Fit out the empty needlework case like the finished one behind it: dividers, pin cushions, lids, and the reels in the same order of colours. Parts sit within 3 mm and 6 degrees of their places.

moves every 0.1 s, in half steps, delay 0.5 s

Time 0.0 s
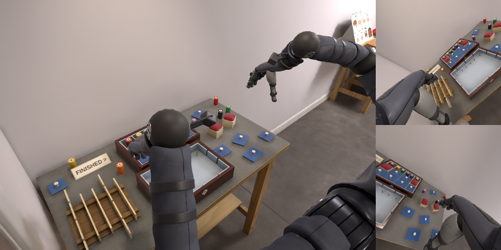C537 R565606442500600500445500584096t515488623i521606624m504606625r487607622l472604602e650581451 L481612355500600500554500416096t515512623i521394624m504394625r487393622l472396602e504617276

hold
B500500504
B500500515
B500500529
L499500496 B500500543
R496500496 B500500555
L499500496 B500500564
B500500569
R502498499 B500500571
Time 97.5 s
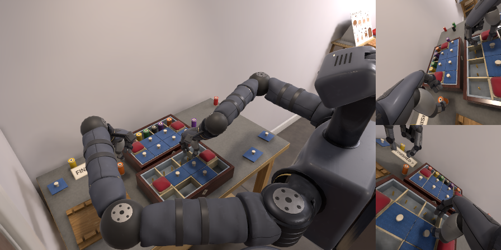C537 R503663426498600499435500576029t515525624i524568625m506568625r490540565l479539557e570612468 L443655411500600500478500402028t515474624i524431625m506431626r490460566l478461559e469613317

R553482592501500497500 L606512531499504498500
R554482593l501500500 L604512532499504498500e499486538
R553484592 L603512535500504500500e499484542
R555486591 L604510532500504500500
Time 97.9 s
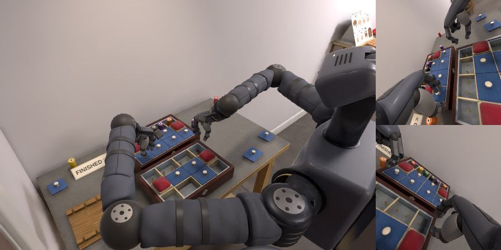C537 R515658446498600499436499577029t515525624i524568625m506568625r490540566l478539559e588609481 L465657418499600500476500403028t515474624i524431625m506431626r490460566l478461559e469613317

R551488588 L603512530500504500500
R547494581 L603514530502504499500
R539500567501502497500 L604514532502504499500
R530506552 L604514532e513496578
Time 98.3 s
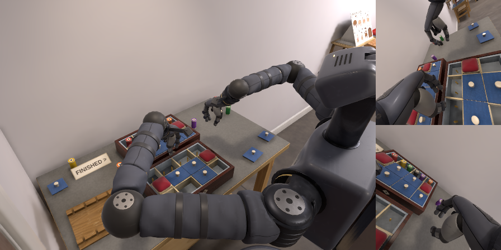C537 R526654466499600500436500577029t515525624i524568625m506568625r490540566l479539560e610608489 L488660425500600500473500404028t515474624i524431625m506431626r490460566l478461559e468611322

R519512533 L601514531500504500500e519490579
R510514517 L601516531
R503508505 L603516530500504500500
L603514530
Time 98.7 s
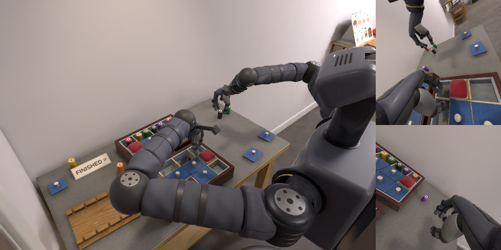C537 R537652485499600500436500577029t515525624i524568625m506568625r490540566l479539560e629610491 L511663432500600500470500405028t515474624i524431625m506431626r490460566l478461559e469610334

L603518530502504499500
L601518531
L597520531500502500500
L591524528500504500500e554512573
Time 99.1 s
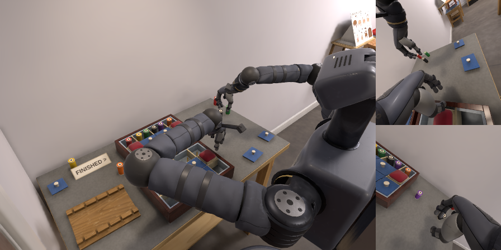C537 R541655491500600500436500577029t515525624i524568625m506568625r490540566l479539560e636612491 L533666439499600500467500406028t515474624i524431625m506431626r490460566l478461559e473609352

L573524522
L556522516
L535520508
R500500500 L516514504
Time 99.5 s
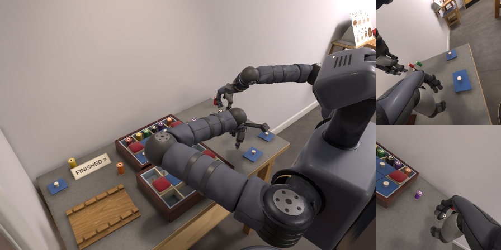C537 R541655491500600500436500577029t515525624i524568625m506568625r490540566l479539560e636612491 L553669445500600500465500406028t515474624i524431625m506431626r490460566l478461559e482612371

L505508501
hold
L500500500500502500500
hold
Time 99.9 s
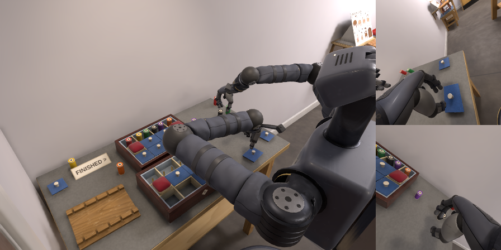C537 R541655491500600500436500577029t515525624i524568625m506568625r490540566l479539560e636611491 L570675450500600500463500407028t515474624i524431625m506431626r490460566l478461559e493615385

hold
L501512497
L500524496
L500538496
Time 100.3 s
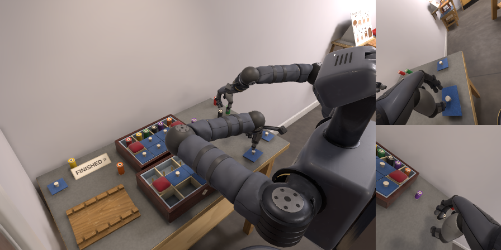C537 R541655491500600500436500577029t515525624i524568625m506568625r490540566l479539560e636611491 L572677451500600500463500407028t515474624i524431625m506431626r490460566l478461559e494617386

L501544497t500496500i500505500m500505500
L502536499t500495500m500506500
L500522500t500495500i500506500m500506500
L499510498t500496500i500506500m500506499
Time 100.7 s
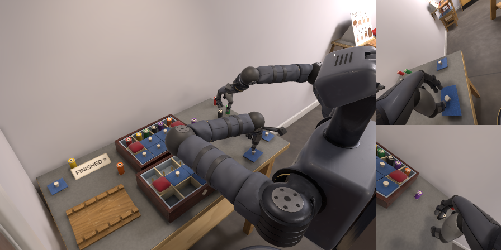C537 R541655491500600500436500577029t515525624i524568625m506568625r490540566l479539560e636611491 L573678450500600500463500407028t515474624i524431625m506431626r490460566l478461559e494617386

L499504498t500496500i500506500m500506500
Lt500495500i500506500m500505500
Lt500495500i500506500m500505500
Lt500494500i500506500m500506500
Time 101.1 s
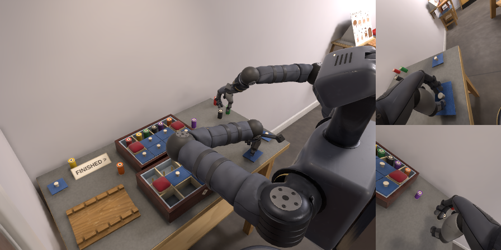C537 R541655491500600500436500577029t515525624i524568625m506568625r490540566l479539560e636611491 L573686450500600500463500407019t515471624i524436626m506436626r490460566l478461559e495623386

Lt500493499i500501499
Lt500495499i499503499m500501499
Lt501491497i499505498m500501498r500500498l501500499
L500502500t501487496i498508498m500503497r500500497l501500497
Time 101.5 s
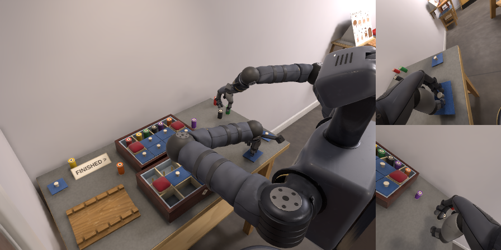C537 R541655491500600500436500577029t515525624i524568625m506568625r490540566l479539560e636611491 L573687450500600500463500407011t515468625i524442626m506442626r490460566l478461559e495624386

R509502499500508500500 L498490501i498508497m500504498
R520506498500518500500 L496474498t502488496m500504498r500500497l500500497e494476497
R536512495500534500500 L482450485502500499500r500500497e482460485
R551516491500546500500 L465434472r500500497l500500498
R557520487500554500500 L446434455503502501500r500500497l501499498
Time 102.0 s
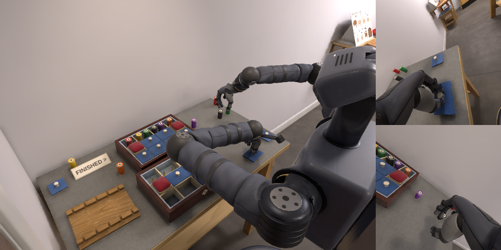C537 R541655491500600500436500577029t515525624i524568625m506568625r490540566l479539560e636611491 L573687450500600500463500407005t515466625i524444626m506446625r490460566l479461559e495624386

R560522488500558500500 L430444444503504501500
R563522489501560497500 L423458439503504501500r500499497l500499498
R564522491501560497500 L421466435503504501500e441472398
R561524490499560498500e500494500 L420472433503504501500e448474391
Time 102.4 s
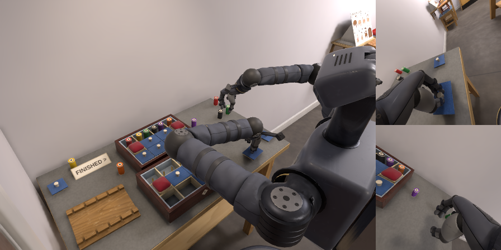C537 R546656491500600500448500585029t515525624i524568625m506568625r490540566l479539560e637612491 L571681449500600500463500407004t515464624i524444626m506447625r490460562l479460555e493619385

R563524489500560500500e503478501 L418476434503504501500r499499499l500499499e459480385
R563522489500558500500e502468496 L418482434503504501500
R563522489499558498500e505468497 L417484433503506501500
R564524491499560498500e504468495 L417486433503506501500r500499499l500500499
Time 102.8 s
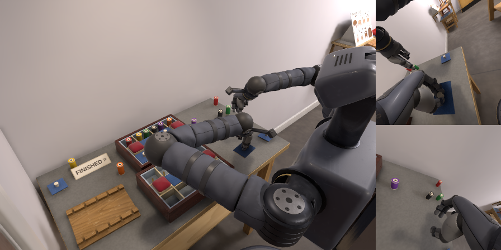C537 R559661489500600500488500599029t515525624i524568625m506568625r490540566l479539560e639613490 L557669438499600503461503408004t515464624i524444626m506447625r491460559l479459553e480611369

R562524492499560498500e507470496 L416490435503504501500
R559524491499558498500e509476495 L415494434503504501500
R558524492499554498500e513484495 L415496434503504501500
R549524492500546500500e519498496 L421502435503504501500
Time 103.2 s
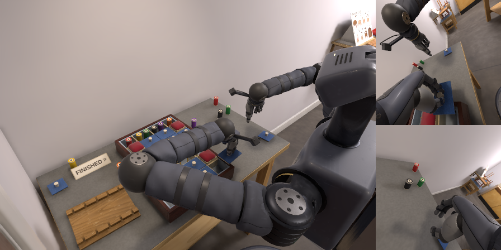C537 R571665487499600500527500596029t515525624i524568625m506568625r490540566l479539560e639610490 L541664425499600506458505409004t515464624i524444626m506447625r490459557l478459552e470607343

R538520494500536500500 L426508441504504502500
R526516497499524498500 L438514453
R513512499499512498500 L452516465501502502500
R504508500500504500500 L472516479
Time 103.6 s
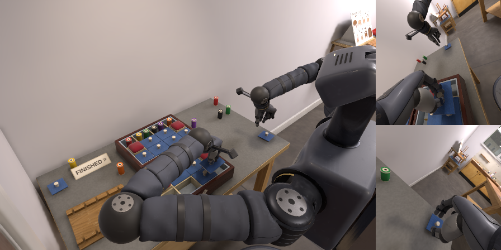C537 R586671484500600500570500571029t515525624i524568625m506568625r490540566l479539560e642604489 L520661409499600509455508411004t515464624i524444626m506447625r490458556l478458551e469608314

L485514490
R500500500500500500500 L495508496
hold
Lm500502499r500499500
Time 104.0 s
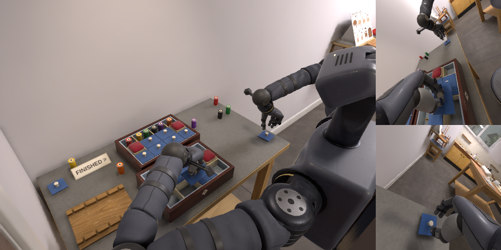C537 R595676483500600500587500549029t515525624i524568625m506568625r490540566l479539560e645605488 L504662396499599512453510412004t515464624i524444626m506447625r490458556l478458551e475612293

hold
hold
R501510497 L498512501498504492500
R501524495 L497526499495506484500
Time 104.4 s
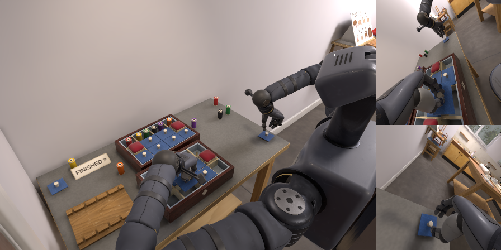C537 R596677483500600500588500547029t515525624i524568625m506568625r490540566l479539560e645605489 L500665393499599512452510413004t515464624i524444626m506447625r490458556l478458551e477614289

R501538497 L497528499
R499542498t500504500i500496500m500496500 L497520499
R502534499t500505500 L500512496499500498500
R502522499t500505500i500495500m500496500 L501506490497500499500
Rt500504500i500495500m500495500 L500504496491500501500
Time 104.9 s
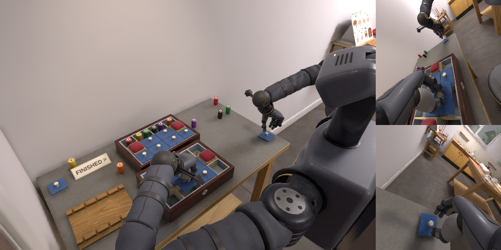C537 R596678482500600500588500547029t515525624i524568625m506568625r490540566l479539560e645605489 L500667393503599511451511413004t515464624i524444626m506447625r490457556l478458551e477614289

Rt500504500i500495500 L499508503486500499500
Rt500504500i500495500m500495500 L500510507485500497500
Rt500505500i500495500m500495500 L501508506487500498500
Rt500506500i500495500m500495500 L500502504493500500500
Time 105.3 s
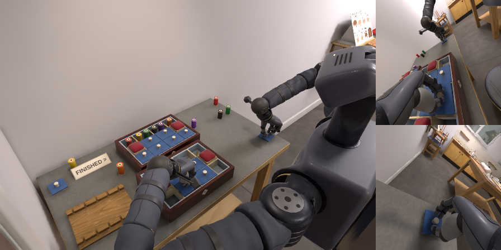C537 R596686482500600500588500547023t515528624i524565625m506566625r490540566l479539560e643609489 L500671392507599510451512414004t515464624i524444626m506447625r490457556l478458551e476616290

Rt500506500i500495500m500495500 Lt502490497i498510497
R500504500t500501500i500500499m500495500
Ri500501499m500495500
Rt501507498i499495499m500499499
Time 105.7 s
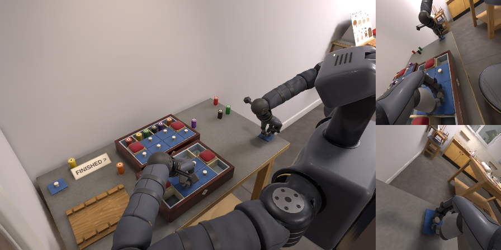C537 R596686482500600500588500547012t515532625i524559625m506559625r490540566l479539560e643609489 L500673392508600500451504413004t515464624i524444626m506446625r490457556l478458551e475616294

Rt501511497i499492499m500498498r500500498l500500498
Rt501516495i498491498m500496497r500500497
Rr500500497l501500497
R500502500t501514496r500500497 Lt501492498i499506498
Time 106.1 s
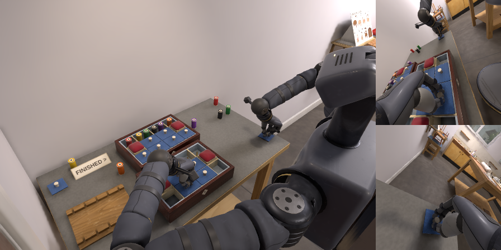C537 R596686482500600500588500547006t515535625i524557626m506554626r490540566l479539560e643609489 L500673392508600498451502413004t515464624i524444626m506447625r490457556l478458551e474615296

R499492503t502514496r500500497l501501497 Lt500497499i500502499m500501500
R492478507 L501500502500498500500t500501500i500499500m500499500
R472460516500492500500t502513496r500500497l500500498 Lt500502500i499498500m500498500
R450450522500480500500l500500498e470468501 Lt500503500i500497500m500496500
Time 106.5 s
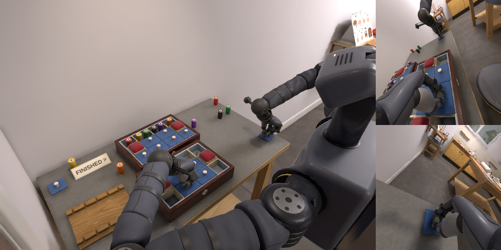C537 R596686482500600500588500547004t514536625i524556626m506554625r490540564l479539558e643609490 L500673392508600498451502413004t515464624i524444626m506447625r490457556l478458551e474615296

R431444517502466499500r500501497l500500498 L499500498t500504500i500496500m500495500
R423444503503452501500 L499496498t500512500i499487499m500487500r500500503l500501504
R425448490503444501500r500501498l500501498 L497486499t500513499i499490499r500501504l500501503
R432454482504440502500 L493474500t500502500i500498499m500497500r500502507l501502505
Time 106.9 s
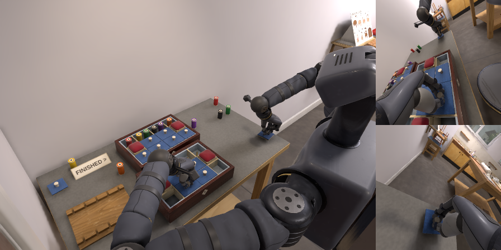C537 R595684483500600500588500547004t514536625i524556626m506554625r490540561l479540555e643608489 L500673393508600498451502413005t515465624i525443626m506446625r490457556l478458551e474615296

R438462476502440503500r499501498 L473458497499500503500t500499500i500499500m500498500l500500503
R440466472502440503500 L450444494500500504500r500500503l500500503e505480493
R444470468501440502500r499501499l500501499 L430444492500500504500r500500502l500500502e505482488
R445472465501440502500 L418452490500502504500r500500502e503486494
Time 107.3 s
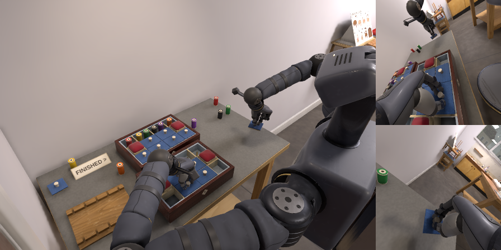C537 R581673486500600501574500567004t514536625i524556626m506554625r490541558l479540553e635601490 L500672393508600498452502413017t515471624i524437626m506439625r490457557l478459552e474615295

R447476464502440503500 L415464489500502504500l500500501
R450478462502440503500e497486495 L418472490501500506500r500501501l500500501
R452478461500440504500e501484495 L430482492r500501501
R453480458500440504500 L448492494500500504500
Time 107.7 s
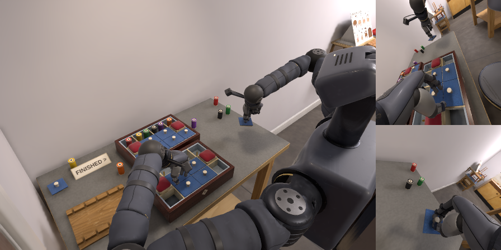C537 R565663480498600502531499595004t514536625i524556626m506554625r490542556l478541551e628596489 L492662392505600499452501413028t515475624i523432625m506432625r490459564l478460557e475613294

R454482457500440504500 L466500497l501501501
R456486456499440503500 L480504498
R458486455498440504500 L493504500
R459488454498440504500
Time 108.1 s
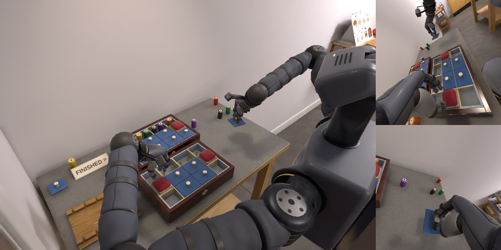C537 R553658472495600502486498599004t514536625i524556626m506554625r490542556l478542551e626592488 L473655390502600500451501413028t515475624i523431626m506432625r490460566l478460558e475611293

R460490451498440504500e503502501
R462494450498440504500e497500499
R463496448497440502500
R464500447497440502500
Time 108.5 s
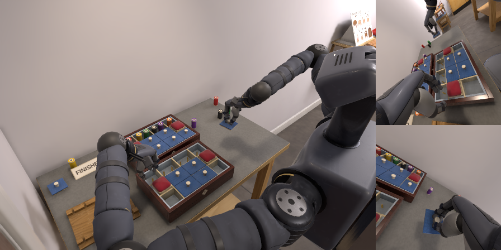C537 R543654462493600499443497582004t514536625i524556626m506554625r490542556l478542551e627590487 L466655389501600500451500413028t515475624i523431626m506432625r490460566l479461559e475611294

R468504445497440502500
R470508441497440502500t503513496r500501500 L500500500
R476514435497440502500
R480520430497442502500e461508500
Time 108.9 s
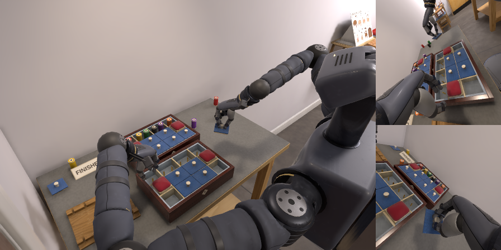C537 R534652451492600495412496548004t514536625i524556626m506554625r490542556l478542551e626591487 L466655389500600500451500413028t515475624i523431626m506432625r490460566l479461559e475611294

R492530431496448500500
R503538433496458500500
R513538446498472501500
R517534462498486501500
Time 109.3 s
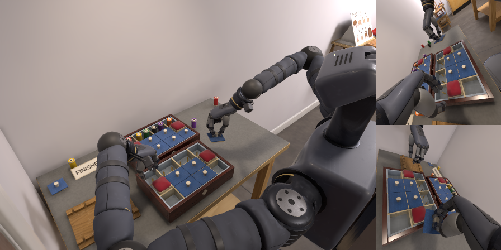C537 R528653438495599490400495504004t515536625i524556626m506554625r490543556l478542551e621592488 L467655389500600500451500413028t515475624i523431626m506432625r490460566l479461559e475611294

R516526477498494501500
R513518486
R507510492
hold
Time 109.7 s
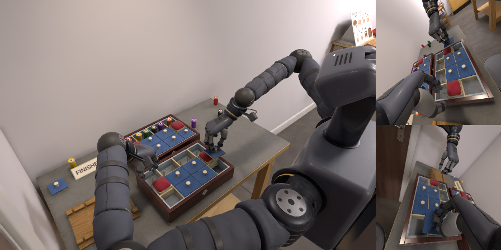C537 R526659425499599487404495471004t515536625i524556626m506554625r490543556l478542550e612596487 L466655389500600500451500413028t515475624i523431626m506432625r490460566l479461559e475611294

hold
hold
hold
R499512503495498496500
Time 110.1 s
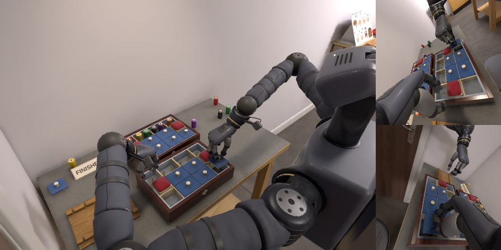C537 R529665418499599486407494464004t515536625i524556626m506554625r490543556l478542550e609599488 L466655389500600500451500413028t515475624i523431626m506432625r490460566l479461559e475611294

R500524504493498495500
R499524503494498497500
R501518502
R502512503
R502506508504500500500
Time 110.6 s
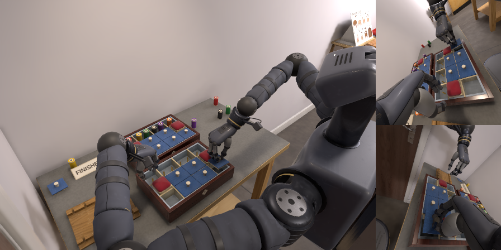C537 R530665418499599486407494465004t515536625i524556626m506554625r490543556l478542550e609600488 L466655389500600500451500413028t515475624i523431626m506432625r490460566l479461559e475611294

R500504504511502498500e487486494
R498506497518500499500
R499508494518500499500
R500508493513500499500
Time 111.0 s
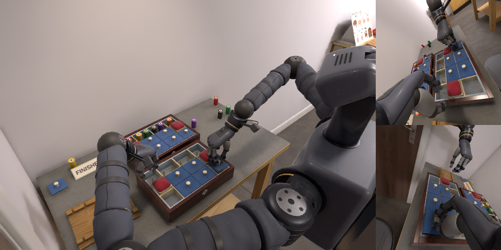C537 R530670419502598482407495463004t515536625i524556626m506554625r490543556l478542550e609603488 L466655389500600500451500413028t515475624i523431626m506432625r490460566l479461559e475611294

R501504495507500500500
hold
hold
hold
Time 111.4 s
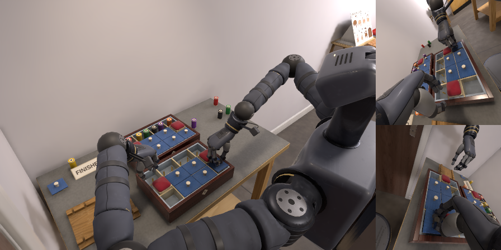C537 R530672419503600491407499463004t515537625i524556626m506554625r490543556l478542550e606601487 L466655389500600500451500413028t515475624i523431626m506432625r490460566l479461559e475611294

hold
R500500500t501506498i499495498m500498499
R500500500502498499500t499500500i500499500m500499500
Rt500499500i500502500m500502500
Rt500498500i500503500m500503500
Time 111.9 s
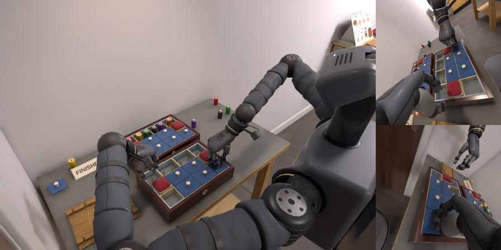C537 R530672418502600495407500463003t515537625i524556626m506554625r490543556l478542550e604600486 L466655389500600500451500413028t515475624i523431626m506432625r490460566l479461559e475611294

R500498500t500497500i500504500m500504500
R500496500t500493500i500509500m500508500r500499502l500499501
R500490500t500490499i499512499m500512500r500500504l501498505
R500482500500502500500t500493499i499508499r500499504l500499504
R500468500r500497504l501498504
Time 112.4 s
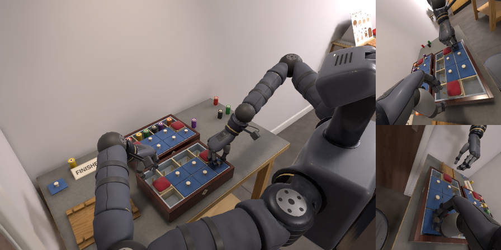C537 R530672418503600496407501463006t515535625i524557626m506555625r490543556l478542550e603600486 L466655389500600500451500413028t515475624i523431626m506432625r490460566l479461559e475611294

R502456499i500499500r500498504l501499504
R502454499i500499500r500499505l501499504
R500458500r500501503e511470496
R500470500r500500502e507478496
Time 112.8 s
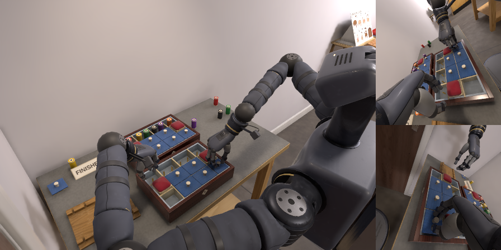C537 R530672418503600496407501463018t515530625i524564626m506561625r490542557l478541551e603599486 L466655389500600500451500413028t515475624i523431626m506432625r490460566l479461559e475611294

R500482500r500500501l500500501e506486499
R500492500
hold
hold
